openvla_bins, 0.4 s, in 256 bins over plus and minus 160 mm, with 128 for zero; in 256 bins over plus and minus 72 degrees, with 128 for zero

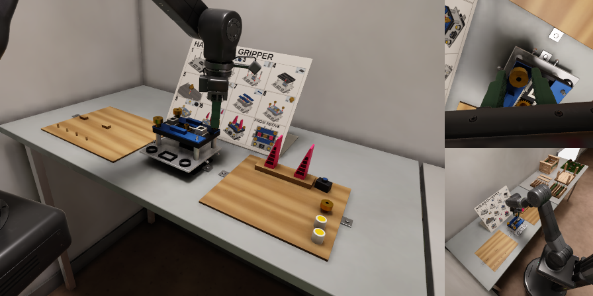R -19 -73 739, -7 88 47, 2 48 -88, 34. Base. Camera 399, 7 -88 -47

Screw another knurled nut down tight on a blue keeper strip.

128 128 128 134 53 88 79 128 128 128
